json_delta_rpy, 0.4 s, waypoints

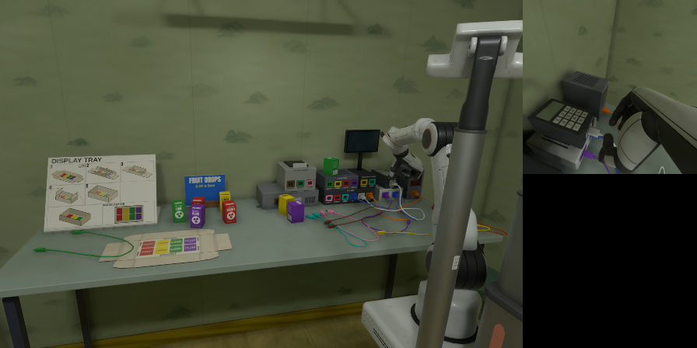R 742 -302 952, 42 -2 -91, -2 -100 1, 8, tips 24 46 155, 25 88 157, 9 62 105, -14 57 94, -30 55 85. Base. Camera -563 670 1391, 94 -21 -27, -21 -98 1

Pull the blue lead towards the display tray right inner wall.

{"arm": {"position": {"x": -9.5, "y": 28.2, "z": -7.9}, "rotation": {"roll": 0.0, "pitch": 0.2, "yaw": 13.0}, "grip": 0.03, "thumb": {"thumb_x": -0.1, "thumb_y": 2.5, "thumb_z": 0.0}, "index": {"index_x": 0.6, "index_y": -5.4, "index_z": -1.4}, "middle": {"middle_x": -0.1, "middle_y": 0.4, "middle_z": -0.3}, "ring": {"ring_x": -0.1, "ring_y": 0.3, "ring_z": 0.1}, "little": {"little_x": 0.3, "little_y": 0.0, "little_z": -0.2}}, "base": {"forward": 0.0, "left": 0.2, "turn_left": 0.0}}
